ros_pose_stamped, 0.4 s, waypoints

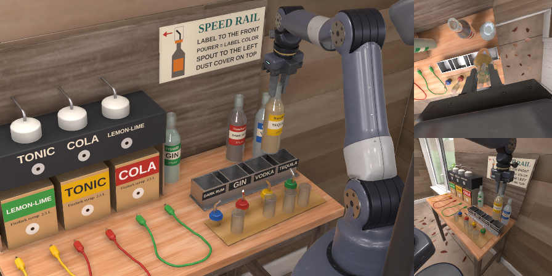R 503 -296 287, 9 -3 -100, -29 -96 0, 27. Base. Camera -289 1112 1125, 50 -68 -53, -79 -61 5
pose: {position: {x: 0.5027, y: -0.2964, z: 0.2870}, orientation: {x: 0.988, y: -0.147, z: 0.048, w: 0.009}}
gripper: {position: 0.0268}
base: {forward: 0.0000, left: 0.0000, turn_left: 0.000}

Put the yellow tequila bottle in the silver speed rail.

pose: {position: {x: 0.4710, y: -0.3228, z: 0.2832}, orientation: {x: 0.981, y: -0.189, z: 0.045, w: 0.011}}
gripper: {position: 0.0003}
base: {forward: -0.0002, left: 0.0000, turn_left: 0.000}
